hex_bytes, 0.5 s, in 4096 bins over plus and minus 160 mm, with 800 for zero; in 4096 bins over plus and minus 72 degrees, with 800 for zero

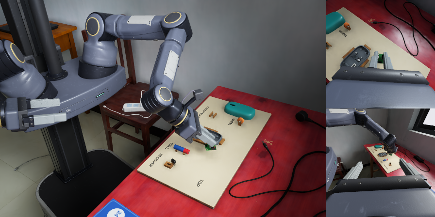R -297 415 632, 89 21 41, 45 -19 -87, 110. L 119 590 692, 70 71 1, 2 0 -100, 15. Camera 661, -3 56 83, 100 5 0

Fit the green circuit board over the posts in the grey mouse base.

8027FE8038008008000008695F38646777FB993EA3
